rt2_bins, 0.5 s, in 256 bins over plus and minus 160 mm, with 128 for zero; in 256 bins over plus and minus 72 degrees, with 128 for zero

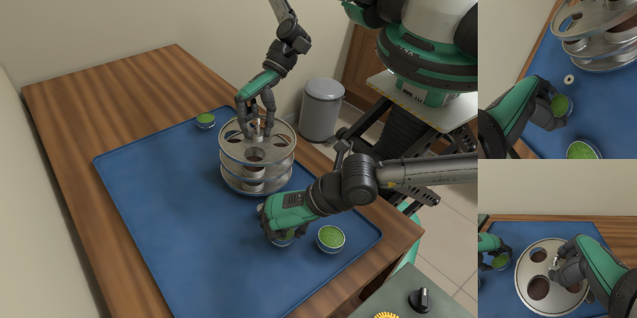R 532 -14 963, 13 47 -87, 96 -28 -1, 15, tips 15 25 124, 15 65 126, 7 45 63, -10 43 56, -22 41 51. L 575 175 859, -1 0 -100, -76 64 1, 31, tips 15 -15 124, 15 -78 125, 6 -44 73, -10 -40 65, -21 -40 59. Camera 814 461 1410, -32 -64 -69, -89 45 -1

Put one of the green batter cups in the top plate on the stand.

0 128 128 128 128 128 128 195 128 125 128 128 133 128 128 127 136 128 125 133 128 127 132 128 128 129 128 128 128 214 128 121 127 129 134 127 128 128 125 128 128 125 129 127 126
